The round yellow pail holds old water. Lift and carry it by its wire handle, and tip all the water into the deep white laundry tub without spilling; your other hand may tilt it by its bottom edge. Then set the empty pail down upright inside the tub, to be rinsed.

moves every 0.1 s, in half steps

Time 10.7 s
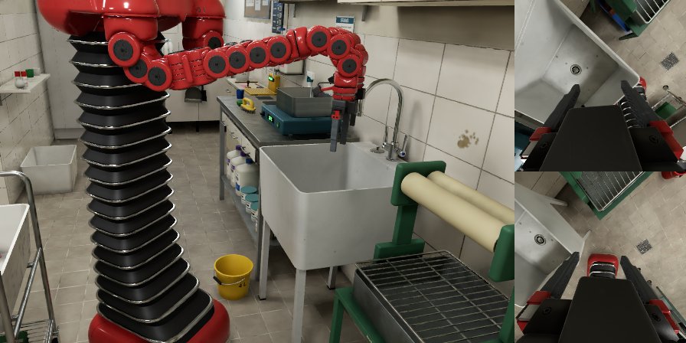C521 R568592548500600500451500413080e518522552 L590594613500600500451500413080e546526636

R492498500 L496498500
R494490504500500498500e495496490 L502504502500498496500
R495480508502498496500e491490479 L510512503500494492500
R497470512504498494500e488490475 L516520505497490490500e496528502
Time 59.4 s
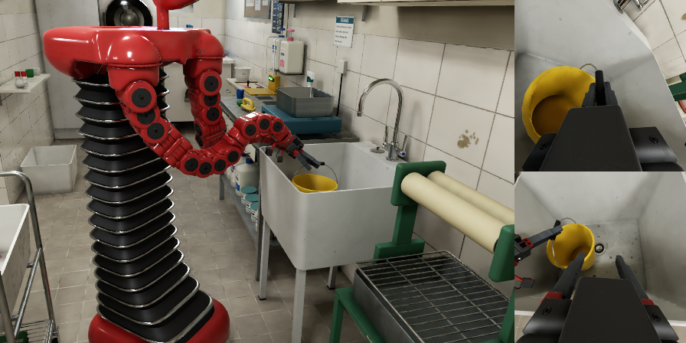C521 R560641644562573529521520404060e480618605 L580659688584546472514431429015e476637689

L498510498
L498510498
L496510498
L498508500
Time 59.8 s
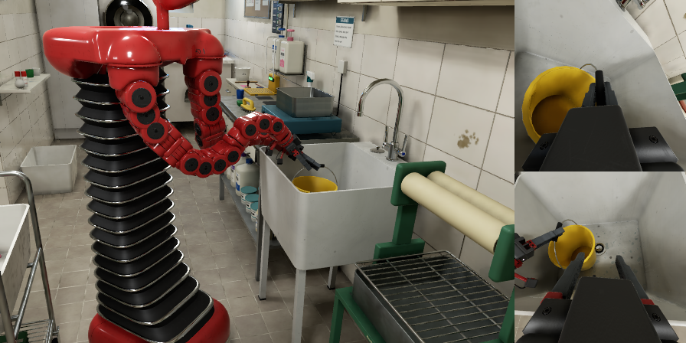C521 R560641644562573529521520404060e480618605 L580661688584546472514431429015e476638688

L496510500
L498496500
hold
hold
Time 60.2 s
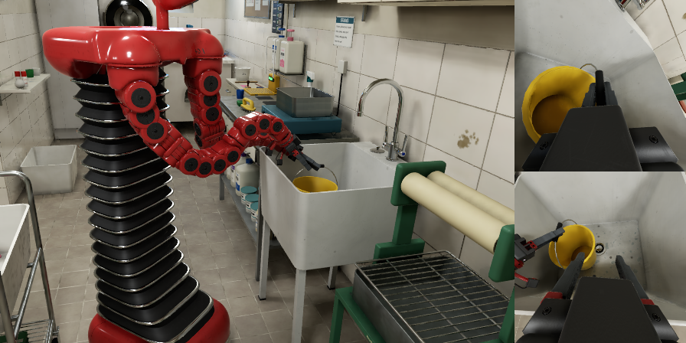C521 R560641644562573529521520404060e480618605 L580661688585545472514431429015e476639688

hold
hold
hold
L498496500500500500540
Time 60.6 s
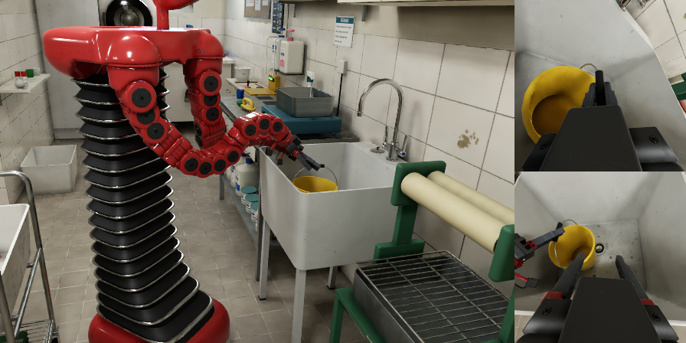C521 R560641644562573529521520404060e480618605 L580661688584546472514431429015e476638688

hold
hold
hold
hold
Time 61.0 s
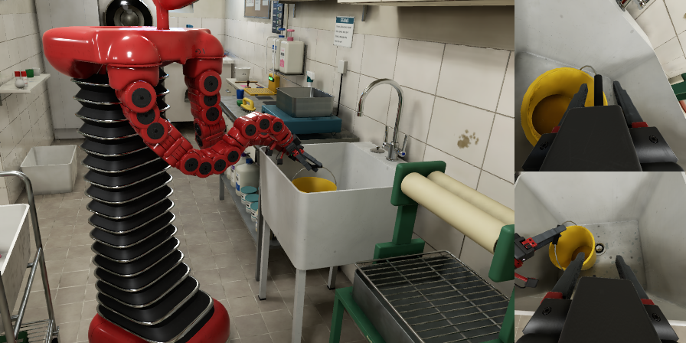C521 R560641644562573529521520404060e480618605 L580661688584546472514431429055e477638688

hold
L496494500
L492488500
L486476505
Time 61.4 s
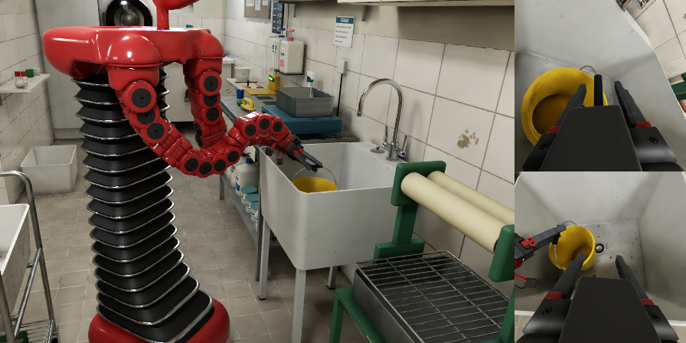C521 R560641644562573529521520404060e480618605 L580661688584546472514431429055e476638688

L483456509
L479436515
L479416521
L482402527
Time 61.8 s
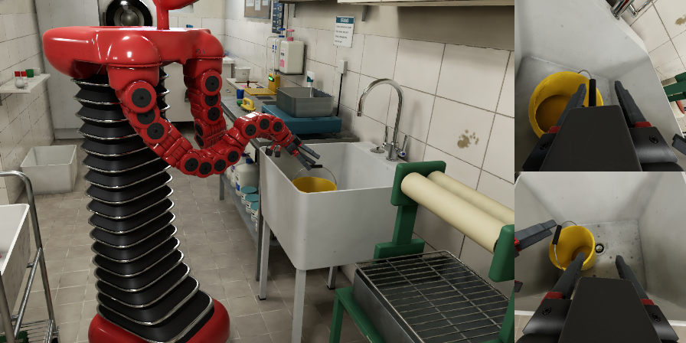C521 R560641644562573529521520404060e480618605 L577651690585546473515431429055e474633692

L486394531
L490394533
L492404529
L491422523
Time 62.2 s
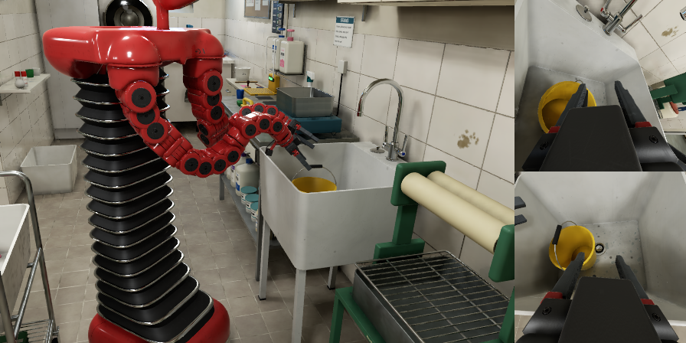C521 R560641644562573529521520404060e480618605 L575635695584546473515431429055e475623699

L493440516
L493462508
L494480504
hold
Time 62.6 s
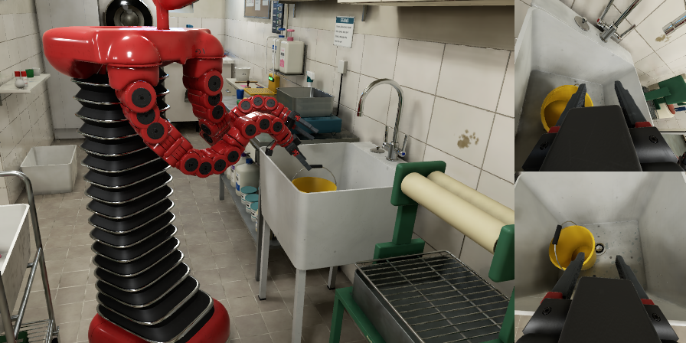C521 R560641644562573529521520404060e480618605 L574626698584546472515431429055e475618702

hold
hold
hold
hold
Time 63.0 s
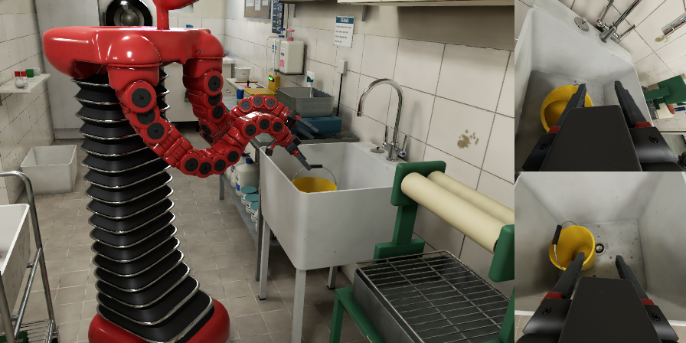C521 R560641644562573529521520404060e480618605 L574625698584546472514431429055e475618702

hold
hold
hold
hold
